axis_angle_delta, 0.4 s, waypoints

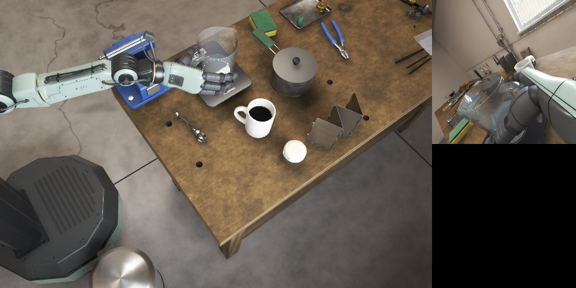R 707 -243 95, 91 19 -36, 21 -98 0, 115, tips 20 -21 144, 27 136 143, 6 129 148, -16 130 143. Camera 273 -841 1008, 28 36 -89, 82 -58 2

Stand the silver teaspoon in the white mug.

position: -1.3 -0.2 0.2; thumb: 0.0 0.2 0.0; index: 0.0 -0.3 0.2; middle: 0.0 0.2 -0.1; ring: 0.0 0.2 -0.1
